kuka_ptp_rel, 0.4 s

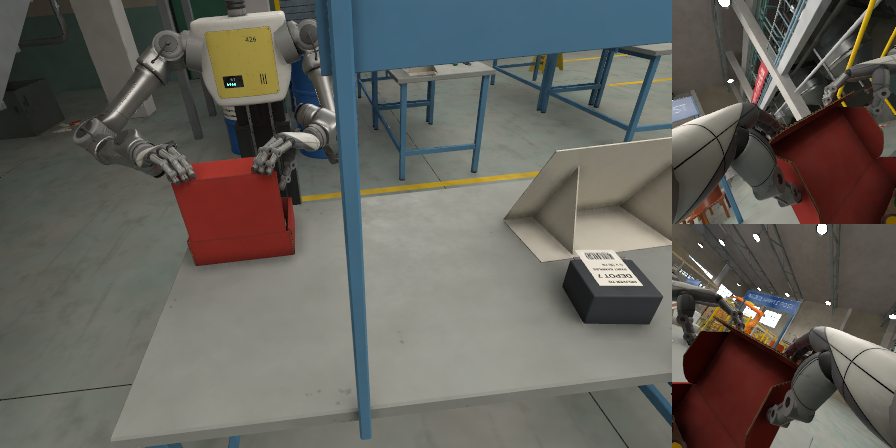R joints 36 46 -47 102 -4 -11 67, 717 -96 1021, 53 54 -65, 55 37 75, 77, tips 11 6 134, 25 99 136, 6 99 136, -11 95 131. L joints 23 12 -7 112 43 -48 -11, 714 101 1019, 55 -52 -65, -56 35 -75, 83, tips 11 -2 134, 25 -102 135, 7 -100 135, -11 -98 131. Torso joints 738. Base. Camera 1569 216 1409, -84 3 -54, 8 99 -8

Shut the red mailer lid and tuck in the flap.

R: PTP_REL {A1 7.00, A2 4.45, A3 -8.66, A4 5.06, A5 4.22, A6 -12.07, A7 -0.84}
R: GRIP(59.8)
R: SET_thumb({thumb_x 0.5, thumb_y 3.1, thumb_z -0.1})
R: SET_index({index_x 0.0, index_y -2.4, index_z -0.5})
R: SET_middle({middle_x 0.0, middle_y -1.1, middle_z -1.0})
R: SET_ring({ring_x 0.0, ring_y -1.3, ring_z 0.0})
L: PTP_REL {A1 1.77, A2 1.51, A3 -5.12, A4 1.99, A5 -12.05, A6 -7.07, A7 7.89}
L: GRIP(61.4)
L: SET_thumb({thumb_x -0.5, thumb_y -13.7, thumb_z -0.1})
L: SET_index({index_x -1.1, index_y 7.7, index_z 0.8})
L: SET_middle({middle_x -0.2, middle_y 1.4, middle_z 0.2})
L: SET_ring({ring_x 0.0, ring_y 0.9, ring_z 0.0})
